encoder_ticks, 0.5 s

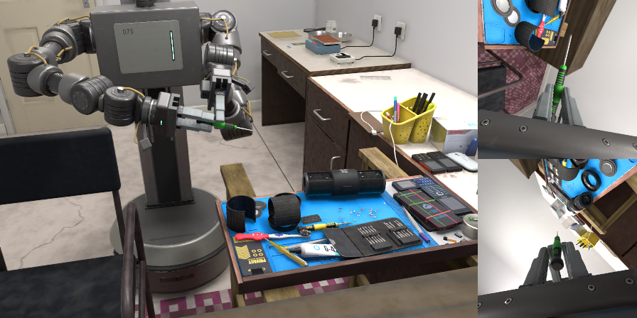R joints 87 11 -94 66 -10 23 -156, 683 132 230, 18 96 -23, -53 -10 -84, 30. L joints 44 0 -20 111 30 -95 -94, 680 159 229, 84 -14 -52, 53 10 84, 15. Torso joints 572. Camera 1620 47 611, -88 15 -46, 18 98 -3
3040,2173,984,2801,1937,2315,269,30,2544,2051,1820,3316,2386,963,975,15,572

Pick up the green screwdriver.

3040,2170,983,2797,1937,2315,269,0,2543,2051,1820,3316,2386,964,975,0,572
